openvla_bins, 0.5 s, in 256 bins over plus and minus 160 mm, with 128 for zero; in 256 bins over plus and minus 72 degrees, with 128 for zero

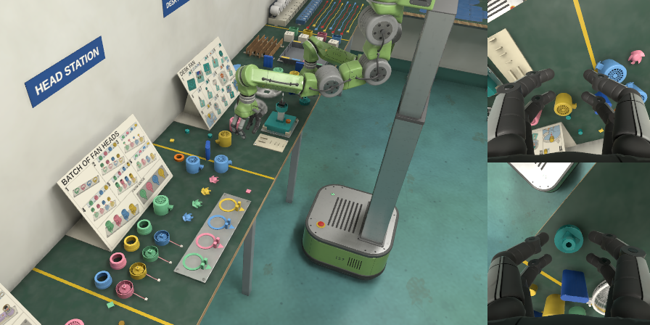R 314 -346 2206, -2 77 64, -92 23 -31, 53, tips 18 -35 147, 18 35 147, -18 34 147, -18 -35 147. L 8 -126 1790, -3 77 64, -72 42 -55, 39, tips 19 28 146, 18 -28 146, -18 -28 146, -18 28 146. Base. Camera 1197, 3 -77 -64

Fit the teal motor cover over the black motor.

127 137 139 128 128 128 108 128 128 128 128 128 128 128 128 128 128 128 128 128 127 128 128 128 128 80 128 128 128 128 128 128 128 128 128 128 128 128 128 128 128
